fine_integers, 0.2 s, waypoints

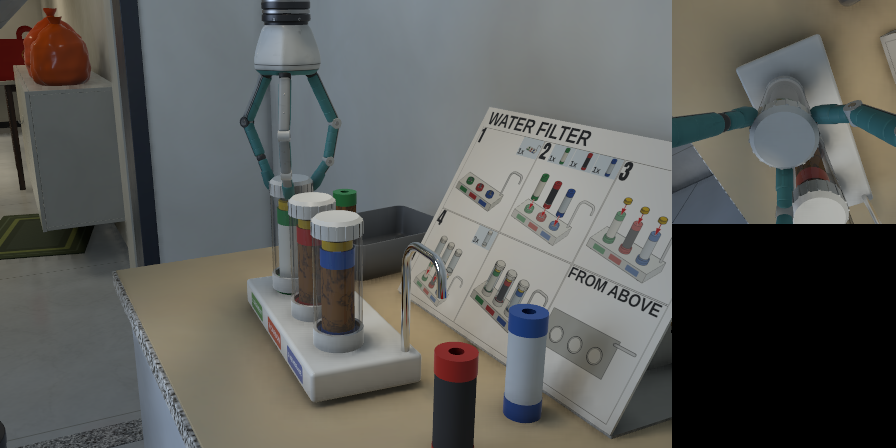R 491 -190 186, 0 0 -100, 62 -79 0, 49, tips 0 -31 199, 27 15 199, -27 16 199. Base. Camera 235 -1075 409, 32 90 -29, 94 -34 -1
49130,-18954,18575,-29663,-10229,10,4931,0,-3068,19880,2726,1493,19910,-2692,1620,19908,0,0,0

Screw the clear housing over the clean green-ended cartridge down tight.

49139,-18991,18599,-31317,-1782,24,3495,0,-1293,19440,350,166,19236,-486,287,19240,-6,90,-1
